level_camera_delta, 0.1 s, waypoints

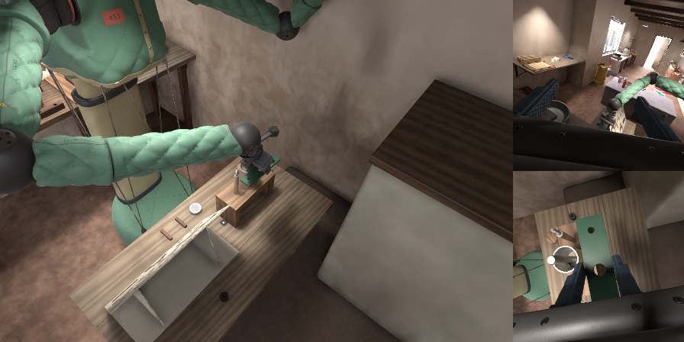R 63 777 680, 28 90 33, 77 0 -64, 40. L 292 228 1036, -22 7 -97, -98 1 22, 110. Camera 1084, 5 76 65, 100 -6 0

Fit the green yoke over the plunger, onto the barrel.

R485488510500500500490 L501501500500500500500
